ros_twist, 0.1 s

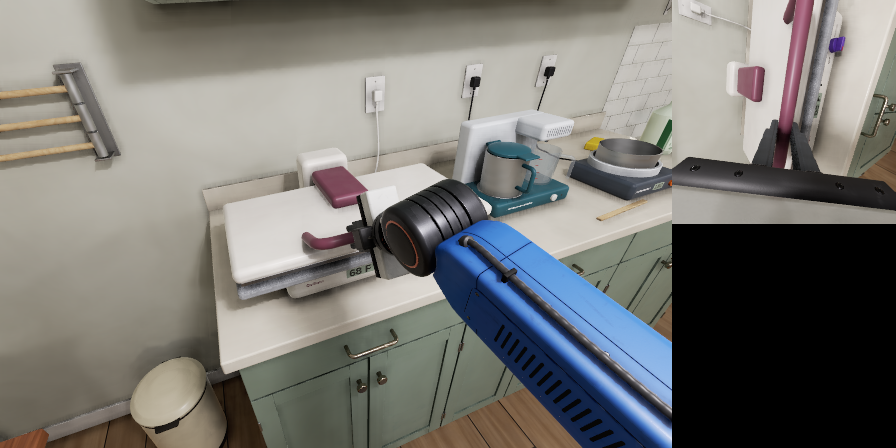R 594 -352 180, 57 -58 -57, -41 41 -82, 22. Camera 401 116 540, 37 -75 -55, -91 -42 -5

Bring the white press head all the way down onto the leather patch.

twist: {linear: {x: 0.000, y: -0.001, z: 0.000}, angular: {x: 0.00, y: 0.00, z: 0.00}}
gripper: {position: 0.054}
